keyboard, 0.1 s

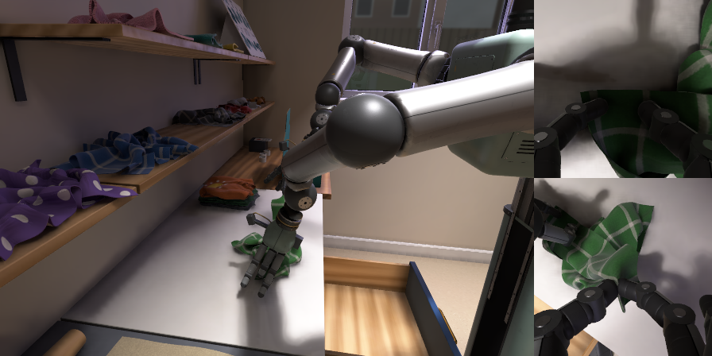R 65 339 869, -44 87 -24, -48 0 88, 0, tips 0 -13 142, 23 89 140, 0 1 146, -23 78 145. L 6 488 706, -34 94 10, 31 0 95, 26, tips 0 23 145, 23 -103 129, 0 -21 147, -23 -100 131. Base. Camera 1268, 1 32 95, 100 -2 0

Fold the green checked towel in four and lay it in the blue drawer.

L> f1
